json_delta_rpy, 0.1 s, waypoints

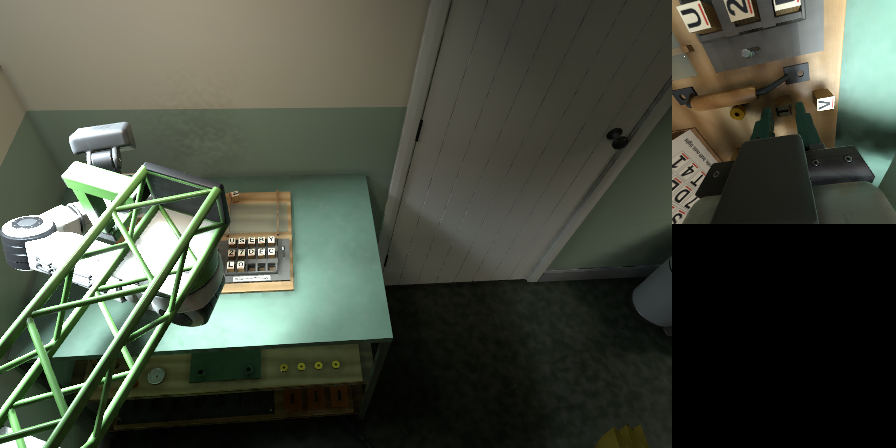R 602 224 67, 0 0 -100, -92 -38 0, 33. Base. Camera -30 -364 1266, 59 14 -79, 31 -95 6

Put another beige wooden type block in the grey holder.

{"arm": {"position": {"x": 1.2, "y": -1.2, "z": -15.4}, "rotation": {"roll": 0.0, "pitch": 0.0, "yaw": 0.3}}, "base": {"forward": 0.3, "left": -0.3, "turn_left": 0.0}}
